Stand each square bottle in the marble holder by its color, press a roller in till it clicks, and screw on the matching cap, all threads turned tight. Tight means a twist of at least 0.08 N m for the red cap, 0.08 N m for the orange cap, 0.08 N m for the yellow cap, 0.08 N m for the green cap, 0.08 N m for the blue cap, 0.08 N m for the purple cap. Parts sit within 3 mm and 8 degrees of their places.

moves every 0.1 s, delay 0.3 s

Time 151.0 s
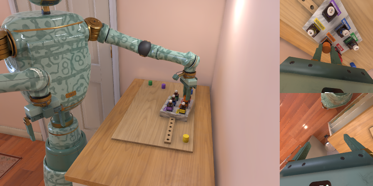C527 R415628417500600500566500575110e349565386 L566642512500600500489500599026e508584557

L499500501500560500500
L500500501500561500500
L500500501500561500500
L500500501501561500500
L500500501501560500500
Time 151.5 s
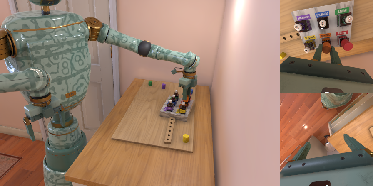C527 R415628416500600500566500575110e349565386 L566642512500600500576500565026e508585557

L500500500500560500500
L500501500500560500500
L500501500500560500500
L500501500500560500500
L500501500500560500500
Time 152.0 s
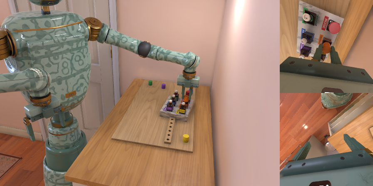C527 R415628416500600500566500575110e349565386 L566642512500600500592500462026e508585556

L500501500500560500500
L500500501500561501500
L500500501500561501500
L500501500500560500500
L500501500500561500500
